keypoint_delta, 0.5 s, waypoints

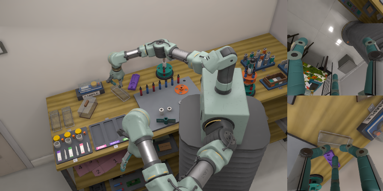R -275 1303 1340, -9 99 12, -43 -15 89, 29, tips 0 -22 146, 19 11 146, -20 12 146. L -83 966 567, 0 100 0, 11 0 99, 142, tips 0 82 147, 71 -41 147, -71 -41 147. Base. Camera 1429, -6 73 68, 100 8 0

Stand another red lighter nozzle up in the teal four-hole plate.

R561478515514497494529507479t500505499i493496498m506496498 L500500500 B500500500
